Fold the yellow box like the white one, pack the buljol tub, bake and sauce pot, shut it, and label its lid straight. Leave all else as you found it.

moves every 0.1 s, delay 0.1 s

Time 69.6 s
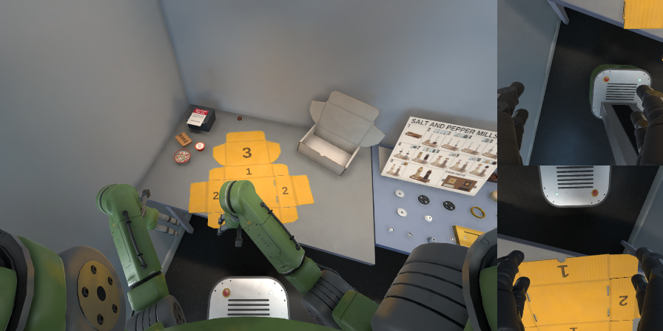C557 R495680303500600500400500500126t518426647i518574647m482574647r482426647e546637249 L418685304500600500600500500126t518574647i518426647m482426647r482574647e455632237 E500557

hold
hold
R509492510 L504496503500508500500
R519483520500499500500 L509492506500516500500
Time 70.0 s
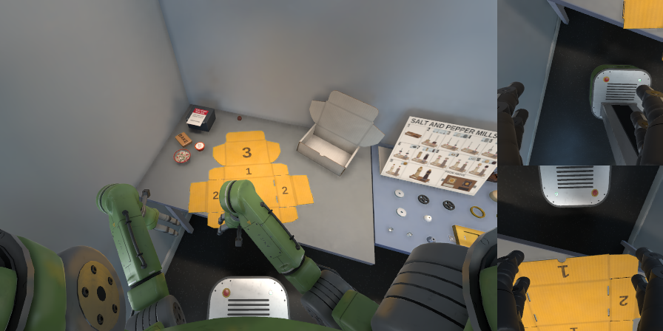C557 R495680303500600500400500500126t518426647i518574647m482574647r482426647e546637248 L419685304500600500600500498126t518574647i518426647m482426647r482574647e455632237 E500557

R528476528500498500500 L514488509500523500500
R534471534500498500500 L516486511500528500500
R536469538500498500500 L517486512500530500500
R535469539501498499500 L517486513500530500500
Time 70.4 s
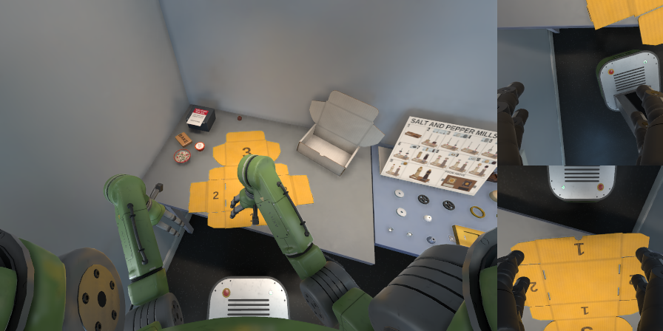C557 R507669317499600499400499498126t518426647i518574647m482574647r482426647e544632253 L424680308500600500593500462126t518574647i518426647m482426647r482574647e454631238 E500557

R535468538501498499500 L516485513500530499500
R535468538500498499500 L516486512500530499500
R536468538500498499500 L517486512500530500500
R535469536501498499500 L517485512500530500500
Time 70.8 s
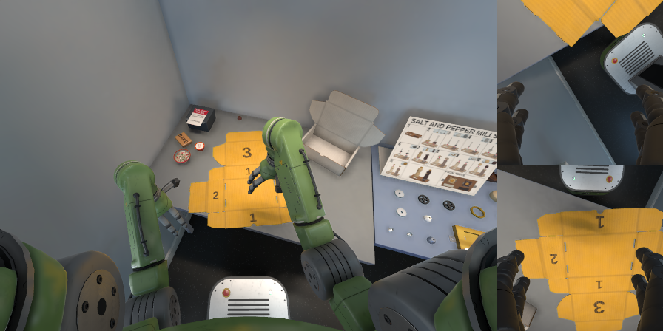C557 R523656334500600499400499494126t518426647i518574647m482574647r482426647e544621263 L431674314500600500566500425126t518574647i518426647m482426647r482574647e452630241 E500557

R531472532501498500500 L516485512500530499500
R526477526 L516486512500530499500
R515486514501499499500 L516486512500530500500
L516485512500530500500
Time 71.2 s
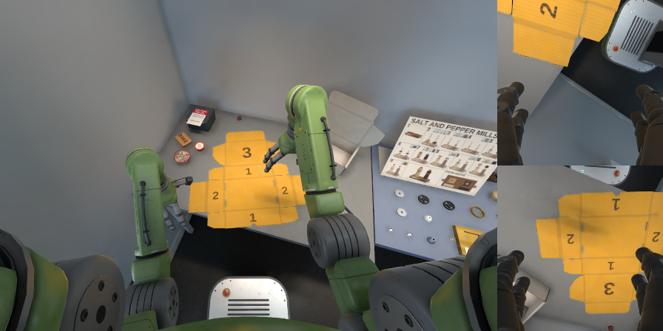C557 R535645347499600499400499492126t518426647i518574647m482574647r482426647e545610275 L438668319500600500526500403126t518574647i518426647m482426647r482574647e451628246 E500557

R500499499 L516485511500530499500
L516485512500530499500
L516486512500530500500
L516486512500530500500
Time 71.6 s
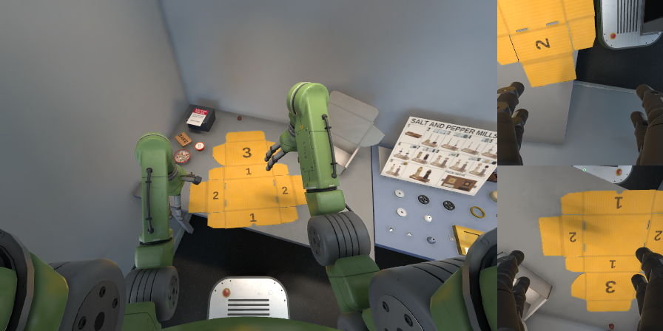C557 R535644347500600500400500492126t518426647i518574647m482574647r482426647e545609276 L446662325500600499480499402126t518574647i518426647m482426647r482574647e451625252 E500557

L517485513501530499500
L517485513501529499500
L516485512500529500500
L516485511500530500500
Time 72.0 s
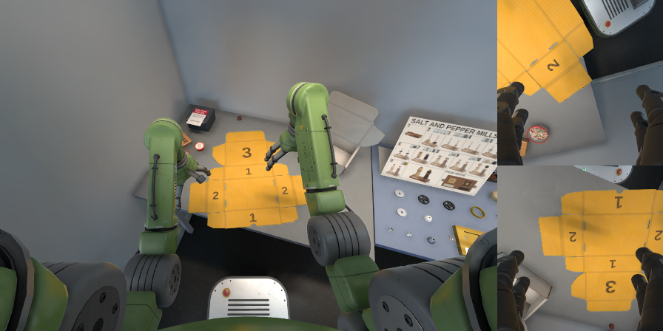C557 R535645347500600500400500492126t518426647i518574647m482574647r482426647e545609275 L453656331500600500439500421126t518574647i518426647m482426647r482574647e451622258 E500557

L516485511500530500500
L516485512500530500500
L516485513500530500500
L515486512500530499500
